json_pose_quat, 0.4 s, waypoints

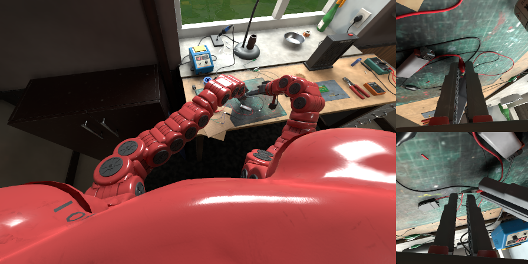R 611 -398 18, 57 23 -79, 1 96 29, 13. L 598 -358 14, 33 -55 -77, 94 27 21, 9. Camera 146 -14 589, 44 -8 -89, -18 -98 0
{"right": {"position": [0.611, -0.398, 0.018], "rotation": [0.293, 0.048, 0.945, 0.138], "gripper": 0.013}, "left": {"position": [0.598, -0.358, 0.014], "rotation": [0.320, 0.593, 0.729, -0.117], "gripper": 0.009}}

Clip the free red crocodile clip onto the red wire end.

{"right": {"position": [0.610, -0.398, 0.018]}, "left": {"position": [0.596, -0.358, 0.013], "rotation": [0.320, 0.593, 0.729, -0.118], "gripper": 0.000}}
